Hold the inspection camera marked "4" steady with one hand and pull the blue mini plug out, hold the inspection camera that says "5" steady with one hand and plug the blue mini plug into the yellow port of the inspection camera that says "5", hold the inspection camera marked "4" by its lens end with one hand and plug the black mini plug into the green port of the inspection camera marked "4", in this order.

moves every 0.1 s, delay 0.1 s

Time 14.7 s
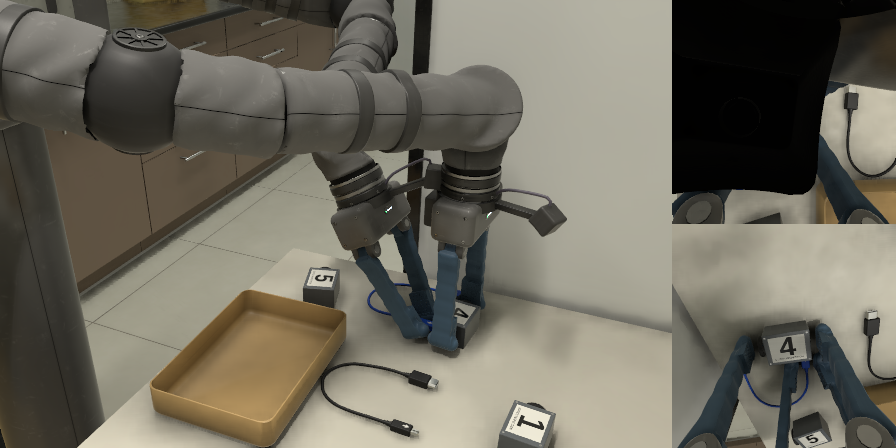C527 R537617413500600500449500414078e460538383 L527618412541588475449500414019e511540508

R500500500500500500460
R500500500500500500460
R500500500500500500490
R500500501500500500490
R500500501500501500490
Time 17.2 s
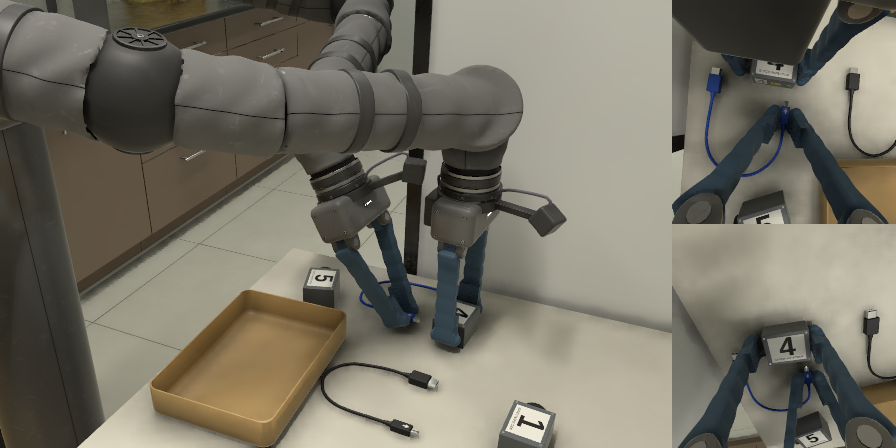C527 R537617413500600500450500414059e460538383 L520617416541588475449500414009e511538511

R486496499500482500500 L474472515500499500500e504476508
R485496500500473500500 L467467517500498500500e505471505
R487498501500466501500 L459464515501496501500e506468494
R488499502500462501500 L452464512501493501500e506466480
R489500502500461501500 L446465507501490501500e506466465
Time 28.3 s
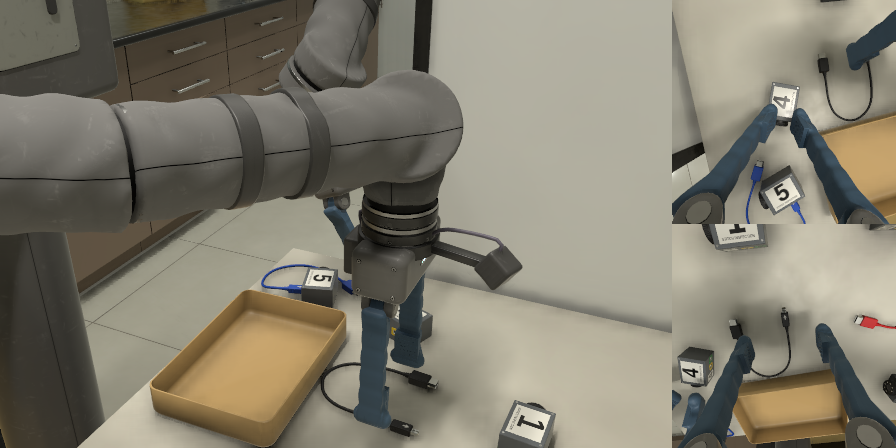C527 R515610373499600501457500410078e441535335 L518607415530590468427500431018e512499502

L502500500500501500500
hold
L500500500
hold
R500500500500500500460 L500500500500500500540
R500500500500500500460
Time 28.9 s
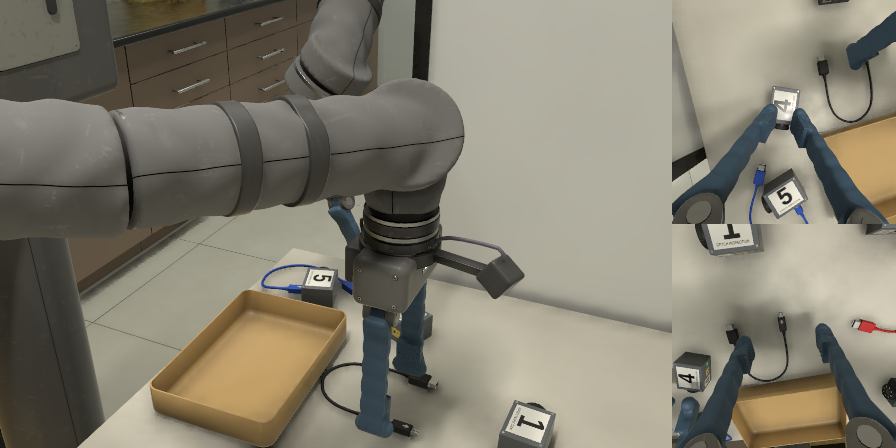C527 R515610373500600500457500410078e441535335 L519607415530590468427500432018e512499502

R500500500500500500460
R500500500500500500460
R500500500500500500478
hold
hold
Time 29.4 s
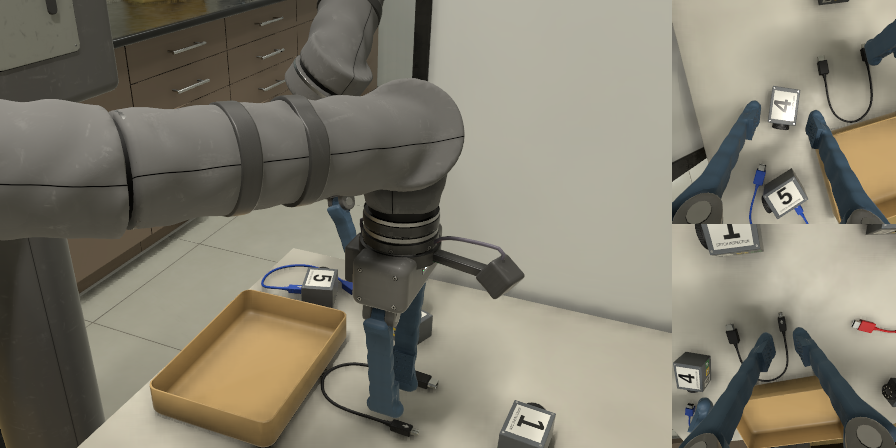C527 R515610373500600500457500410024e441535335 L519607415530590468427500432058e512499502

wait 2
L500502500
R500503501 L499506500
R500509501 L499512500
R501517501 L499518500500499500500
R501523501 L500523500
R501524500 L500523500
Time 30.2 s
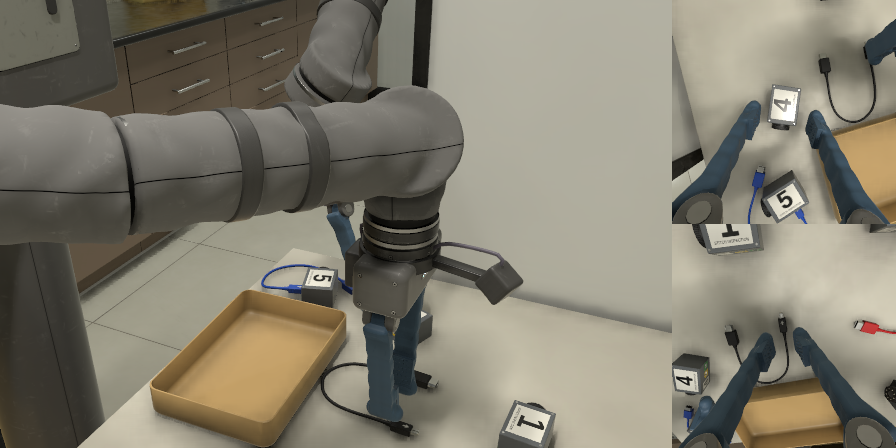C527 R515614373499600500457500410024e441538336 L518611415530590468427500432058e513503501

R500522500 L500520500
R500516500500500499500 L500514500
hold
L500504500
hold
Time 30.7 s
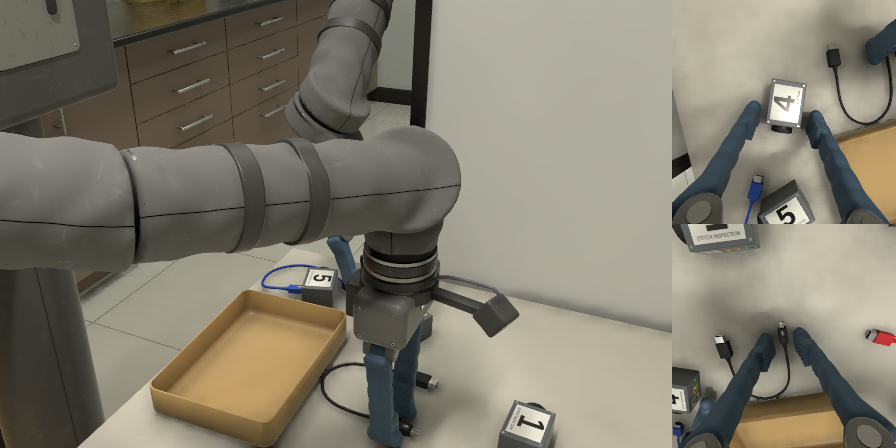C527 R515620373500600500457500410024e441541337 L518617415530590468427500431058e513507499

hold
L500500500
hold
R500504501500500500490 L500500500501500501460
R500504501500500500490 L500500500501500500460
R500504501500500500490 L501500500500500500460
L500500500500500500500
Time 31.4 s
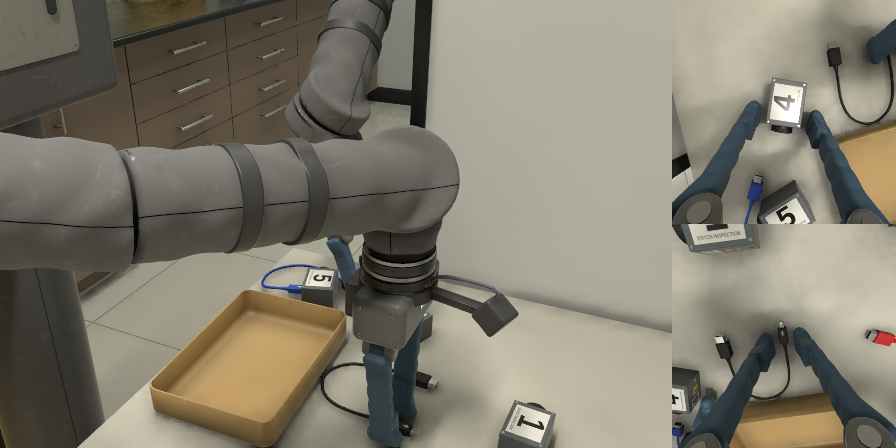C527 R515620373500600500457500410024e441541337 L518618415530590469427500431058e513507499

hold
R500503500500500500493 L500500500500500500460
R500503500500500500493 L500500500500500500490
R500503500500500500493 L500500500500500500490
L500500500500500500490
hold
